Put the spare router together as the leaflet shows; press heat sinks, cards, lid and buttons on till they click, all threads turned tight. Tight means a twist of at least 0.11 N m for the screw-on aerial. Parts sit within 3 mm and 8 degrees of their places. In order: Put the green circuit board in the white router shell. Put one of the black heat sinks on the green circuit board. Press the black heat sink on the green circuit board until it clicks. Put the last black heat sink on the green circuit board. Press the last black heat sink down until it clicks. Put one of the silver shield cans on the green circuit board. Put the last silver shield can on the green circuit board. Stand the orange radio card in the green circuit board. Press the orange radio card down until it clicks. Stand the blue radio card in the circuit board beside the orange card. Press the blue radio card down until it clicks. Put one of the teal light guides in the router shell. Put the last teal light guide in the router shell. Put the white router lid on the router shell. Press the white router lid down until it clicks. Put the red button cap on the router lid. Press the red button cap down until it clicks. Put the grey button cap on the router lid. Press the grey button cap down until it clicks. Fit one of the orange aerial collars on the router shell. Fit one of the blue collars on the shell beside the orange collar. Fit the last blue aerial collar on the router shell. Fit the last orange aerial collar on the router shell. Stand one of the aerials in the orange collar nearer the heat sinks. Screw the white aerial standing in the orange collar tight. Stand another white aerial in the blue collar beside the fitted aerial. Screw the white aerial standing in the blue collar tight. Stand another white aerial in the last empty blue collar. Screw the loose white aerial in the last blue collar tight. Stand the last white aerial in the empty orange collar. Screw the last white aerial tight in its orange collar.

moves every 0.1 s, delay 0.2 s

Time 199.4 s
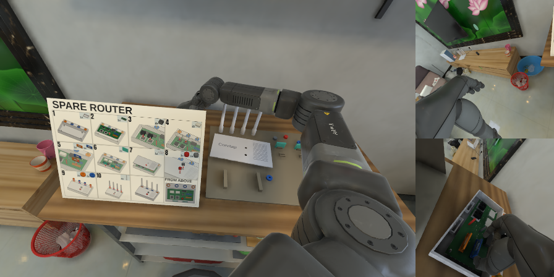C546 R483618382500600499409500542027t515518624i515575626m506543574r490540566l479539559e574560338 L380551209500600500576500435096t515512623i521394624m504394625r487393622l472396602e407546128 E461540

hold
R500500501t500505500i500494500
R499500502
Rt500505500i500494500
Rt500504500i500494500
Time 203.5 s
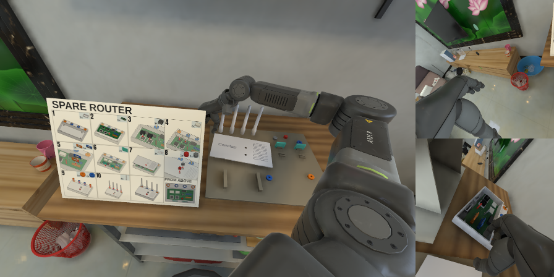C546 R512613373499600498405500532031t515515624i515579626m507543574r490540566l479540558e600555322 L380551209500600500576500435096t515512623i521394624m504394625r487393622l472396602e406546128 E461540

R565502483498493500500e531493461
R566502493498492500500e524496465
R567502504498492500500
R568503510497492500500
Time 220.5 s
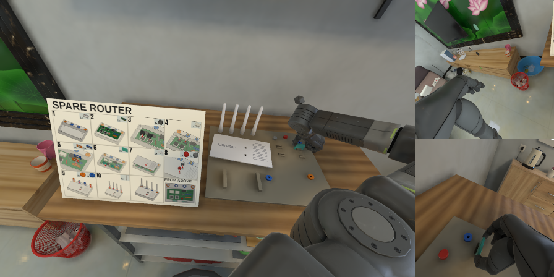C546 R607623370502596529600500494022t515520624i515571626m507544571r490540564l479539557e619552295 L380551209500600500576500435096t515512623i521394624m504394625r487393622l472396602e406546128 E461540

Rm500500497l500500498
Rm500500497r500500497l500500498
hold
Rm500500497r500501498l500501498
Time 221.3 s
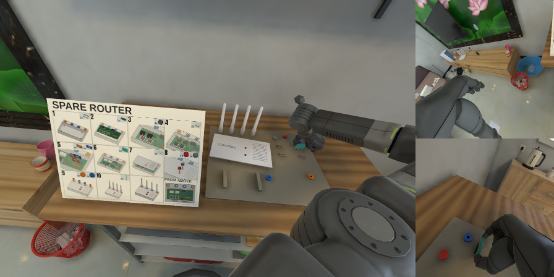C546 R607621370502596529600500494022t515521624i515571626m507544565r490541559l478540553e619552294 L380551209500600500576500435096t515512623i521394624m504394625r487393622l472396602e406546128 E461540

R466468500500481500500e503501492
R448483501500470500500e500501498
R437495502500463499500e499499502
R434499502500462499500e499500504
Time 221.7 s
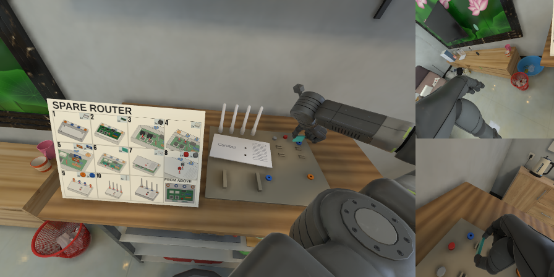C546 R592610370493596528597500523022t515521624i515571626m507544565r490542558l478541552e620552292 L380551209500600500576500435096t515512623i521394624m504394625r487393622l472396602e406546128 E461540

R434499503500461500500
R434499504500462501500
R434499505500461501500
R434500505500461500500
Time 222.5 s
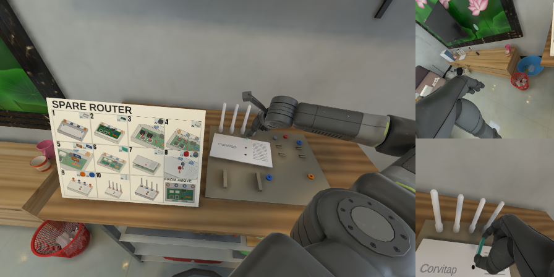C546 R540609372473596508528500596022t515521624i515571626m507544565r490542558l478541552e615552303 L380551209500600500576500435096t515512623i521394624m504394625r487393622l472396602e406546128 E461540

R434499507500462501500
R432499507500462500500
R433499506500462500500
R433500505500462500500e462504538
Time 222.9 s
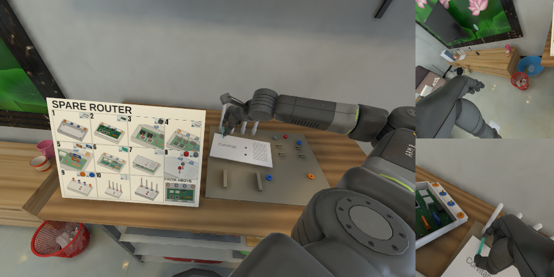C546 R517609373472596495483500599022t515521624i515571626m507544565r490542558l478541552e606554316 L380551209500600500576500435096t515512623i521394624m504394625r487393622l472396602e406546128 E461540

R433499503500462501500
R433498500500463501500
R432500496500462500500
R433502494501463500500
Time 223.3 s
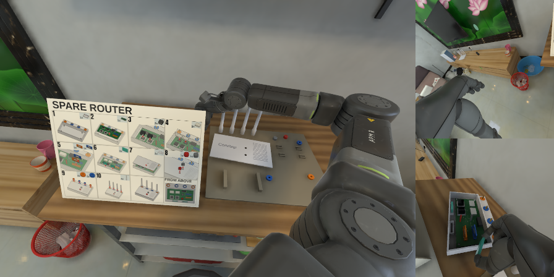C546 R488609373479596479432501574022t515521624i515571626m507544565r490542558l478541552e589556331 L380551209500600500576500435096t515512623i521394624m504394625r487393622l472396602e406546128 E461540

R448513495501471501500
R467525496500481501500
R485525498500491500500
R496516499
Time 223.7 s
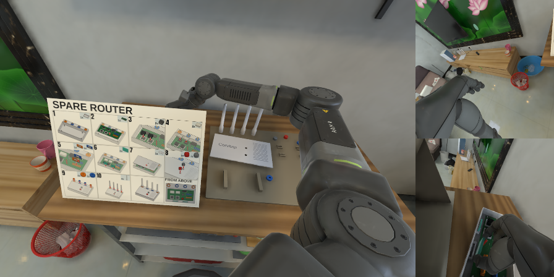C546 R471614371487596474412500547022t515521624i515571626m507544565r490542558l478541552e570560340 L380552209500600500576500435096t515512623i521394624m504394625r487393622l472396602e407546128 E461540

R501506500
R502502500501500501500
hold
hold
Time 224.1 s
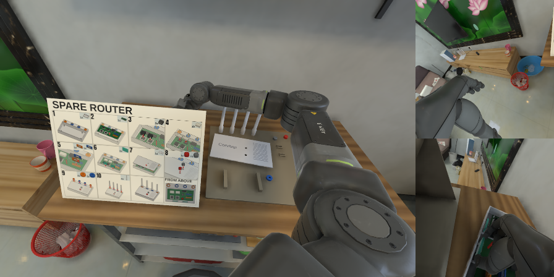C546 R470618370487596474410500544022t515521624i515571626m507544565r490542558l478541552e567563340 L380551209500600500576500435096t515512623i521394624m504394625r487393622l472396602e407546128 E461540

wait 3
R502499500
hold
hold
R500500499
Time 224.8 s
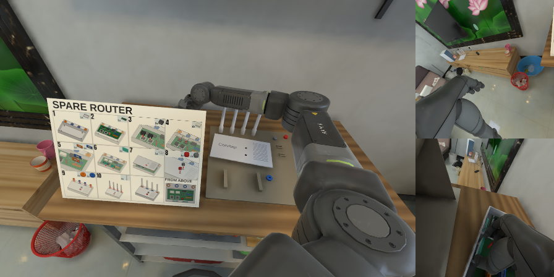C546 R470618370487596474410500544022t515521624i515571626m507544565r490542558l478541552e568563340 L380551209500600500576500435096t515512623i521394624m504394625r487393622l472396602e407546128 E461540

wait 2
R500501499500499499500
R499503498
R499504498
R500504499
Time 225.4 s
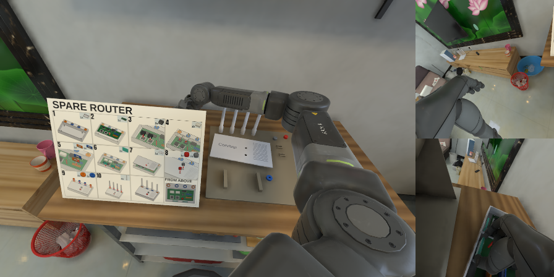C546 R470619370488596474410500543022t515521624i515571626m507544565r490542558l478541552e568563340 L380551209500600500576500435096t515512623i521394624m504394625r487393622l472396602e407546128 E461540

R501503500
R501502500e499498501
R500501501e499497501
R500500501
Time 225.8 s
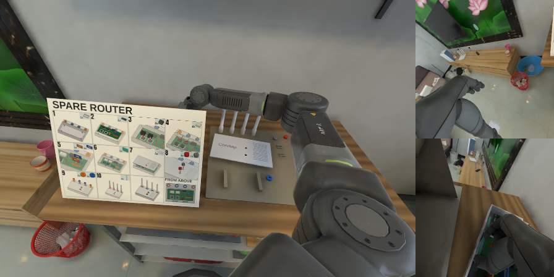C546 R470621370488596474410500543022t515521624i515571626m507544565r490542558l478541552e568563340 L380551209500600500576500435096t515512623i521394624m504394625r487393622l472396602e407546128 E461540

R500500500
hold
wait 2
R500502500
R500505500
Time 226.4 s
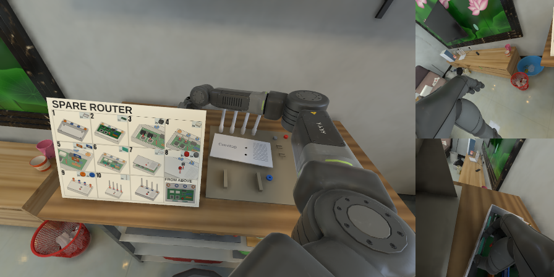C546 R470621370488596474410500543022t515521624i515571626m507544565r490542558l478541552e568562340 L380551209500600500576500435096t515512623i521394624m504394625r487393622l472396602e407546128 E461540

R500506500
R501505500
hold
hold
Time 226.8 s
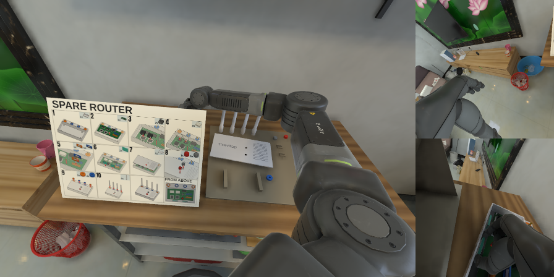C546 R470623370488596474410500543022t515521624i515571626m507544565r490542558l478541552e567563340 L380551209500600500576500435096t515512623i521394624m504394625r487393622l472396602e407546128 E461540

hold
Rt501504499i500496499
Rt500499500i500499500
R500500500i500501500
Rt500498500i500502500
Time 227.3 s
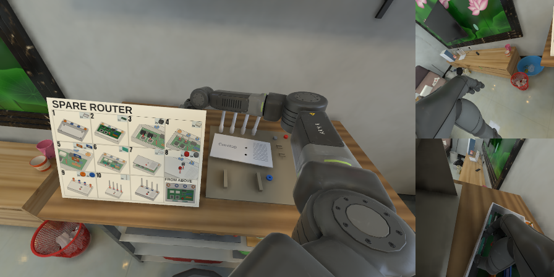C546 R470623370488596474410500543023t515520624i515572626m507544565r490542558l478541552e567563340 L380551209500600500576500435096t515512623i521394624m504394625r487393622l472396602e407546128 E461540

R500500500t500498500i500503500
Rt500497500i500503500
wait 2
R500491500
R500477500
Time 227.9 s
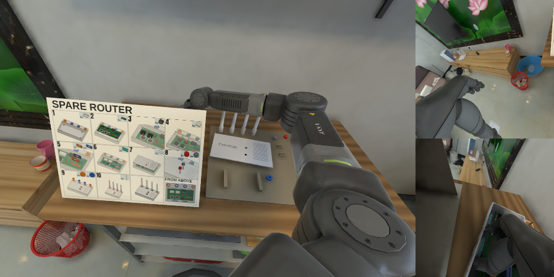C546 R470623370488596474410500543028t515516624i515576626m507544565r490542558l478541552e567563340 L380551209500600500576500435096t515512623i521394624m504394625r487393622l472396602e407546128 E461540

R500469500
R500473500t500501500i500501500m500500503r500500502l500500502
R501483500m500500506l501498503
Rm500500506r500497504l500499502
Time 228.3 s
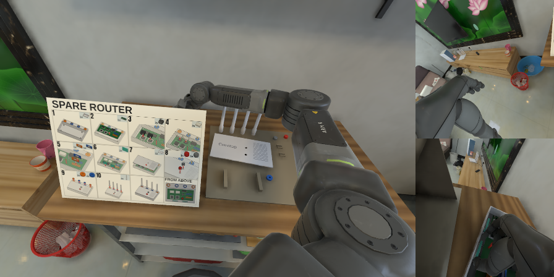C546 R470615370488596474410500543029t515516624i515576626m507544565r490542558l478541552e568560340 L380551209500600500576500435096t515512623i521394624m504394625r487393622l472396602e407546128 E461540

R500497500m499500505r500497504l501498503
R500499500m499500504l501498503
Rr500500502l501499503
hold
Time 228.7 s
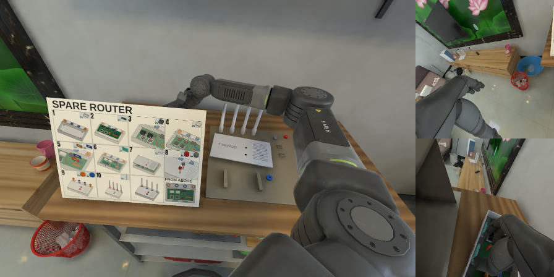C546 R470612370488596474410500543028t515517624i515577626m506544572r490539563l479539556e568560340 L380551209500600500576500435096t515512623i521394624m504394625r487393622l472396602e407546128 E461540

R504500500i500499500r500501501 B500500502
R508500501499501500500r500501501l500500501 B501501505
R514500502499502500500r500501501 B502502508
R518499502500503500500r500501501 B504503511
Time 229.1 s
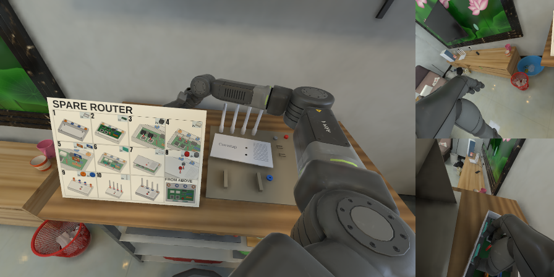C546 R471612370488596474410500544028t515517624i515577626m506544574r490540565l479539558e569560340 L380551209500600500576500435096t515512623i521394624m504394625r487393622l472396602e406546128 E461540

R522499502500503500500r500500501l500501501 B504503514
R526499503500503500500 B505504518
R530500503500504500500 B505504520
R533499502500505500500 B505505521
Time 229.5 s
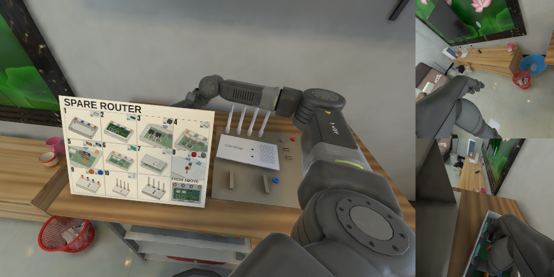C546 R479612371487596474412500547028t515517624i515576626m506544574r490540566l479539560e576559337 L380551209500600500576500435096t515512623i521394624m504394625r487393622l472396602e407546128 E461540

R535500501500505500500 B505505521
R535499501500505500500 B506505522
R535499500500505500500 B506505522
R534499501500505500500 B506505521
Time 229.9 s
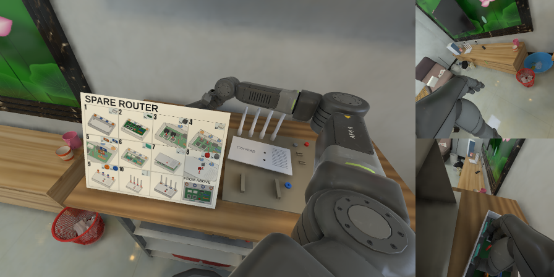C546 R494612372484596476416500554028t515517624i515576626m506544574r490540566l479539560e589558331 L380551209500600500576500435096t515512623i521394624m504394625r487393622l472396602e406546129 E461540

R533500500500504500500 B506504520
R530500499499504500500 B505504519
R526500499499503500500 B504504517
R523499498500503500500 B504503515
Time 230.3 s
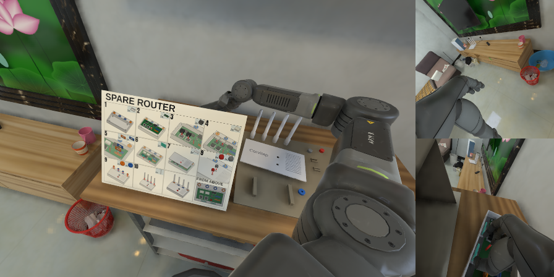C546 R505612372483596476419500558028t515517624i515576626m506544574r490540566l479539560e597557325 L380551209500600500576500435096t515512623i521394624m504394625r487393622l472396602e407546128 E461540

R518499498500503499500 B503502512
R513500500 B502502508
R507500500 B501501504
R503500500
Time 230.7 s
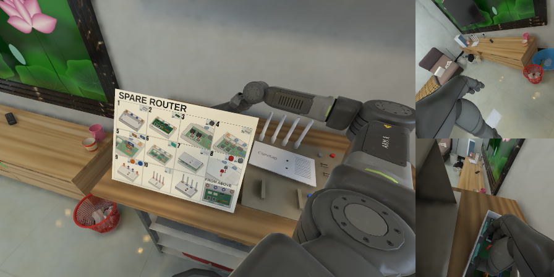C546 R513612371483596477421501561028t515517624i515576626m506544574r490540566l479539560e601555321 L380551209500600500576500435096t515512623i521394624m504394625r487393622l472396602e406546128 E461540

hold
hold
hold
hold
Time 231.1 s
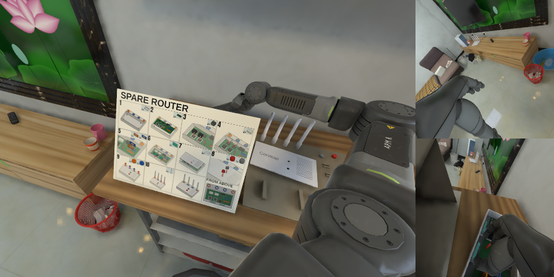C546 R513612371483596476421501561028t515517624i515576626m506544574r490540566l479539560e602555321 L380551209500600500576500435096t515512623i521394624m504394625r487393622l472396602e406546128 E461540

Rt500499501i500502500
Rt500490501i500513498m500502509r500500503
Rt497471498i501528495m498520531r498506523l501497509
Rt498458489i504544486m498557539r496535546l498513536
Rt498460484i506539484m498580523r497577539l493553543
Rt501474483i505525486m500562504r499579515l490582516
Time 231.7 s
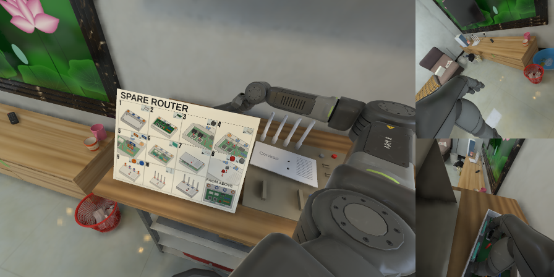C546 R513612371483596476421501561096t513482620i517613617m503579613r488557604l478542586e601555321 L380551209500600500576500435096t515512623i521394624m504394625r487393622l472396602e406546128 E461540

Rt502488490l490570489
Rt502495495m501512495l498533482
Rm500506497r500510495l501510490
R500499500l501505494
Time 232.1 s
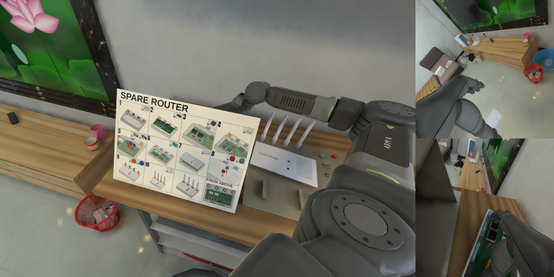C546 R513612371483596476421501561096t515464607i521630607m504627610r488624608l468620589e602555321 L380551209500600500576500435096t515512623i521394624m504394625r487393622l472396602e406546128 E461540

R500496500
R505494498500496500500
R517496493500487500500
R531500487500477500500
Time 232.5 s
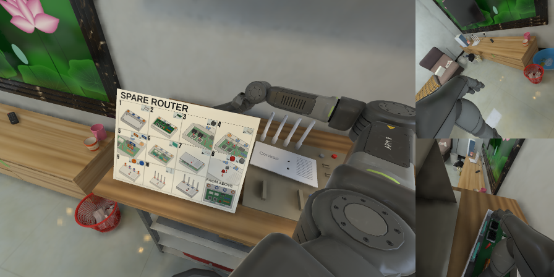C546 R514611371483596476420501560096t515464607i521630607m504630608r487631605l469625583e602555320 L380551209500600500576500435096t515512623i521394624m504394625r487393622l472396602e406546128 E461540

R540502483500470500500
R543502481500467500500
R544502480500466500500
R544502480500465500500
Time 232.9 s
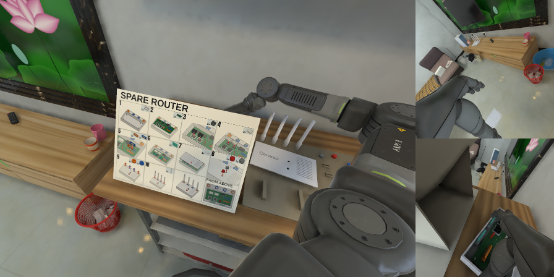C546 R531612364494596472403501523096t515464607i521630607m504630608r487631605l469625583e605554317 L380551209500600500576500435096t515512623i521394624m504394625r487393622l472396602e406546128 E461540

R543501481501466500500
R543501482502466501500
R543501484504466503500
R543501486506466504500
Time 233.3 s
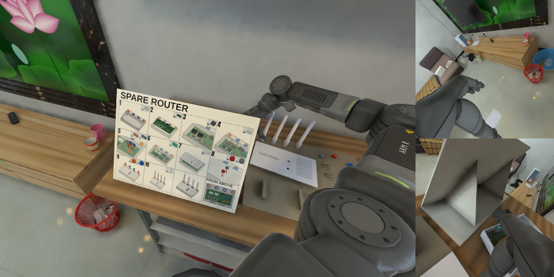C546 R548612357505597474403499478096t515464607i521630607m504630608r487631605l469625583e607553314 L380551209500600500576500435096t515512623i521394624m504394625r487393622l472396602e406546128 E461540

R543500488507466505500
R542499488507467505500
R542499489507467505500
R543500489508467505500e509499488
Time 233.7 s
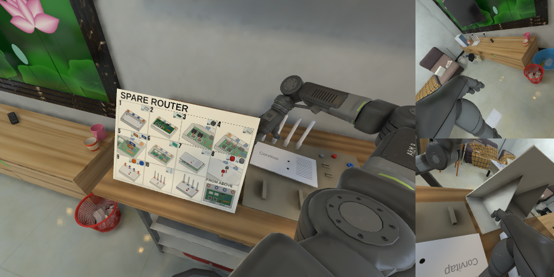C546 R565612352506599486422496437096t515464607i521630607m504630608r487631605l469625583e610552311 L380551209500600500576500435096t515512623i521394624m504394625r487393622l472396602e406546128 E461540

R542500489507467506500
R538502489506470505500
R528506492505478504500
R516508496503487502500
